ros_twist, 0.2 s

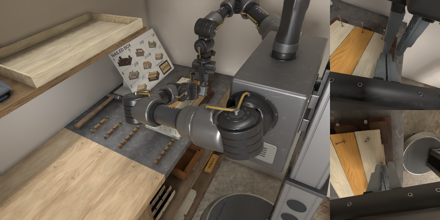R 426 -275 929, 0 0 -100, -99 -16 0, 14. L 433 -258 902, 14 -87 -48, -99 -16 0, 1. Base. Camera -36 672 1589, 48 -62 -62, -83 -56 -9

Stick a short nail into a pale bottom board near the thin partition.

right_twist: {linear: {x: -0.003, y: -0.008, z: -0.043}, angular: {x: 0.00, y: 0.00, z: 0.00}}
right_gripper: {position: 0.014}
left_twist: {linear: {x: 0.000, y: -0.003, z: -0.008}, angular: {x: 0.00, y: 0.00, z: 0.00}}
left_gripper: {position: 0.000}
cmd_vel: {linear: {x: 0.000, y: 0.000}, angular: {z: 0.00}}
